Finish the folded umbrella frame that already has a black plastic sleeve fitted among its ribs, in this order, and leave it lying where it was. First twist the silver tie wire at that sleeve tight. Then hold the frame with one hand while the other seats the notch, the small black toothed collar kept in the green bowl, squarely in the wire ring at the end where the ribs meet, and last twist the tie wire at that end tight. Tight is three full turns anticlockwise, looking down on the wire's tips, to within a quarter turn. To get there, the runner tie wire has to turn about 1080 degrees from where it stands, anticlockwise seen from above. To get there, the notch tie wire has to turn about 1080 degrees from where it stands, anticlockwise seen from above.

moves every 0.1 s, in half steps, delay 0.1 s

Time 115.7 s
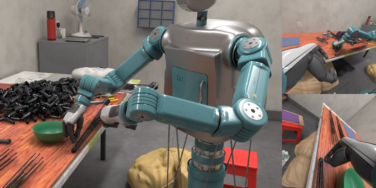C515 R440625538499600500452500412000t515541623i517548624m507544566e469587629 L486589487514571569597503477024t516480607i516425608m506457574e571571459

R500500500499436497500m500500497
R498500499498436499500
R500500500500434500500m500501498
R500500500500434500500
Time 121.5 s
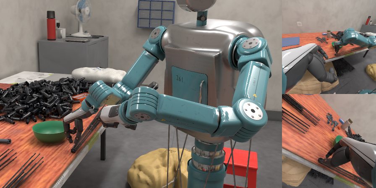C515 R440625539500600500405500532000t515538625i516556626m506544574e482596599 L486589487514571569597503477024t516480607i516425608m506457574e571571459

R498500499500494500500t500504499
R500500500500492500500t500508497i501491497m500500498
R502500501500488500500t501510496i502491496m500500497
R500500500500480500500t501510496m500500497
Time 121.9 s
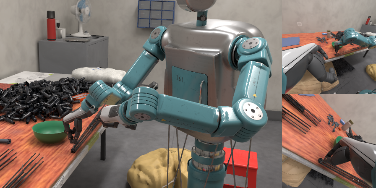C515 R440625539500600500404500529000t515541624i517550625m506544574e481596600 L486589487514571569597503477024t516480607i516425608m506457574e571571459

R500500500500470500500t501512497i501491497m500500497e485498531
R500502500500456500500m500500497
R500502500501446498500t502514497i501492497m500500497
R500502500501442498500t503513496m500500497
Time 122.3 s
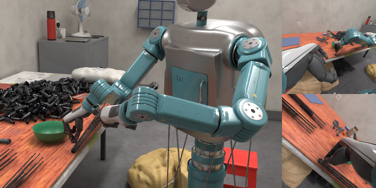C515 R440625539499600500400499507000t513542625i517547624m506544570e479596607 L486589487514571569597503477024t516480607i516425608m506457574e571571459

R500502500500440500500t503513496i502491496m500500497
R500502500498438499500m500500497
R500504500499440497500m500500497
R500504500501440498500m500500497e475476548
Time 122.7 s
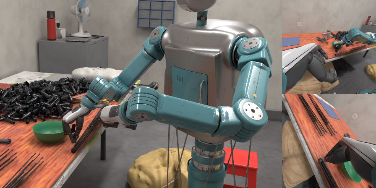C515 R440624539499600500407500464000t514544624i518547624m506544566e475594618 L486589487514571569597504477024t516480607i516425608m506457574e571571459

R500504500500440500500m500501498
R500504500498440499500
R500504500501440498500
R498504499501438498500
